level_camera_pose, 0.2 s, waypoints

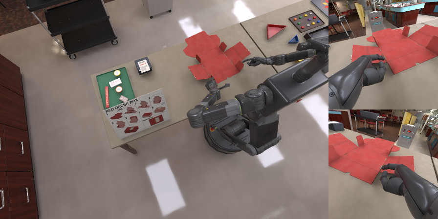R 672 1245 832, -44 88 -20, -53 -7 85, 0, tips 33 78 95, 35 113 120, 5 40 64, -10 37 58, -22 38 55. L 367 1245 665, 41 87 26, 42 7 -91, 0, tips 32 -78 94, 35 -113 120, 6 -40 64, -10 -38 59, -22 -38 54. Base. Camera 1309, -3 94 35, 100 3 0
R668811458456588480447493585000t500500500i500500500m500500500r500500500l500500500 L592811416541587526542507409000t500500500i500500500m500500500r500500500l500500500 B500500500

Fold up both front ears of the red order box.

R664813456463591480436491576000i495486505l501499499 L595813418537591520529509405000i495512504m500500501l500501501
